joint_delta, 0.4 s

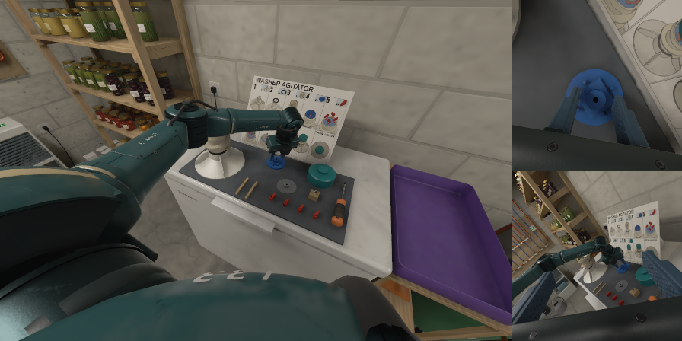R joints 132 98 -120 128 -25 32 -39, 402 -224 1223, 50 86 -7, 80 -49 -36, 110. L joints 82 24 -96 61 -112 77 87, 632 226 898, 23 24 -94, 72 -70 0, 40. Torso joints 423. Camera 102 39 1355, 63 34 -70, 47 -88 0

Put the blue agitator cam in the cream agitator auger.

L491496498493496491501500
